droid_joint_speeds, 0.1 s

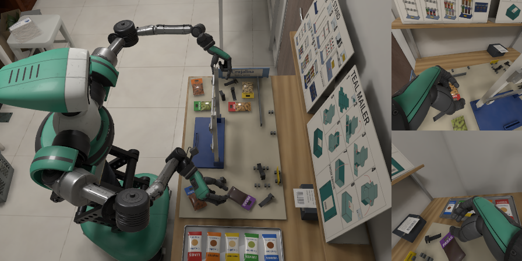R joints 111 29 -126 114 -145 99 21, 566 -166 942, 86 5 -51, 6 -100 0, 16, tips 15 31 125, 24 62 125, 7 62 126, -10 40 66, -22 39 60. L joints 62 80 -50 91 113 -54 16, 546 353 1010, -2 -63 -78, -100 -3 5, 17, tips 15 -24 124, 16 -68 125, 6 -44 74, -10 -40 65, -21 -39 59. Torso joints 240. Base. Camera 575 -680 2079, -10 57 -82, 100 6 -7

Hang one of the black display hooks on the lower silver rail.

[0.00, 0.00, 0.00, -0.01, 0.00, 0.00, 0.00, 0.83, 0.000, 0.000, 0.000, 0.000, 0.000, 0.000, 0.000, 0.000, 0.000, 0.000, 0.000, 0.000, 0.000, 0.000, 0.000, -0.73, 0.24, -0.14, -0.09, 1.11, 1.02, -0.74, 0.86, 0.002, -0.038, -0.013, 0.002, 0.048, -0.013, 0.000, 0.000, 0.000, 0.000, -0.010, -0.012, 0.000, 0.000, 0.000, 0.000, 0.000, 0.000, 0.00]
